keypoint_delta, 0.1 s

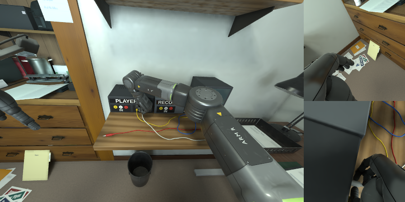R -41 373 501, -32 91 28, 92 37 -16, 5, tips 14 32 106, 19 59 108, 6 45 63, -10 43 55, -22 42 51. L -343 203 197, 4 98 17, 98 0 -18, 96, tips 15 12 123, 21 -106 124, 4 -106 125, -13 -107 122, -28 -104 102. Base. Head -20 22. Camera 406, 3 51 86, 100 -6 0

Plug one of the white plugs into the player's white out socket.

R502501492497498505497498507t500500500i500500500m500500500r500500500l500500500 L500500500500500499500499499m500500500 B500500500
